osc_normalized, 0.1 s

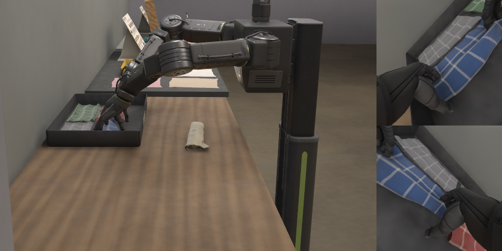R 574 -94 27, -13 0 -99, 99 1 -13, 68, tips 12 0 105, 18 79 105, 3 82 105, -11 79 102, -23 79 90. L 574 90 26, -13 0 -99, -99 2 13, 67, tips 13 0 105, 18 -79 106, 3 -81 106, -11 -79 102, -23 -79 90. Base. Camera 380 1883 570, -4 -96 -27, -100 4 1

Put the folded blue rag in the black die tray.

[0.000, 0.000, 0.000, 0.000, 0.000, 0.000, -0.91, 0.000, -0.006, 0.000, 0.000, 0.016, 0.000, 0.000, 0.007, -0.006, 0.000, 0.008, 0.000, 0.005, 0.013, -0.005, 0.000, 0.000, 0.000, 0.000, 0.000, 0.000, -0.88, 0.000, 0.015, 0.000, 0.000, 0.000, 0.000, 0.000, -0.012, 0.000, 0.000, -0.014, 0.000, -0.001, -0.008, -0.005, 0.000, 0.000, 0.000]
